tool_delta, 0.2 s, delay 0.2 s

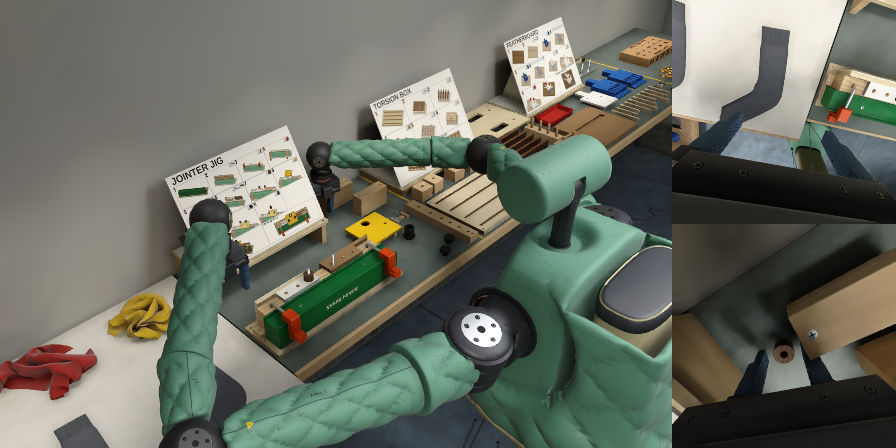R -78 1239 1829, 0 100 -1, 87 0 48, 45. L -278 992 1137, 0 100 0, 72 0 70, 110. Base. Camera 1264, -2 58 82, 100 3 0

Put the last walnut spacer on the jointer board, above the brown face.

R500500505500500500500 L500500500500500500500 B500500500
